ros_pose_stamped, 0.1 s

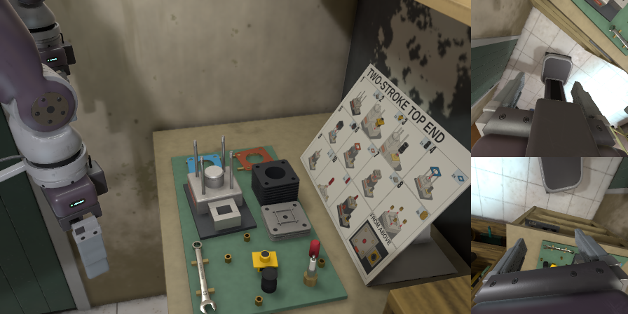R 305 -167 251, 0 0 -100, 0 100 0, 94. L 381 156 301, 0 0 -100, 0 -100 0, 94. Base. Camera 246 -609 677, 48 66 -58, 81 -59 0
right_pose: {position: {x: 0.3055, y: -0.1670, z: 0.2515}, orientation: {x: 0.000, y: 1.000, z: 0.000, w: 0.000}}
right_gripper: {position: 0.0940}
left_pose: {position: {x: 0.3812, y: 0.1559, z: 0.3011}, orientation: {x: -1.000, y: 0.000, z: 0.000, w: 0.000}}
left_gripper: {position: 0.0940}
base: {forward: 0.0000, left: 0.0000, turn_left: 0.000}

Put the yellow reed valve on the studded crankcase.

right_pose: {position: {x: 0.3060, y: -0.1673, z: 0.2512}, orientation: {x: 0.000, y: 1.000, z: 0.000, w: 0.000}}
left_pose: {position: {x: 0.3824, y: 0.1554, z: 0.3008}, orientation: {x: -1.000, y: 0.000, z: 0.001, w: 0.000}}
base: {forward: 0.0410, left: 0.0333, turn_left: -0.071}
